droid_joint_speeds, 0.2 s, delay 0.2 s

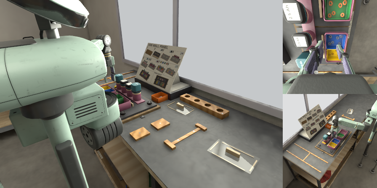R joints -102 108 80 71 76 105 -62, 484 528 152, 0 0 -100, -100 2 0, 39. Torso joints 583. Base. Camera 97 -482 514, 48 77 -42, 83 -55 -7

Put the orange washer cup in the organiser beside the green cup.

[0.46, 0.07, 0.05, -0.05, -0.07, -0.01, -0.46, 0.67, 0.001, 0.000, 0.000, 0.00]
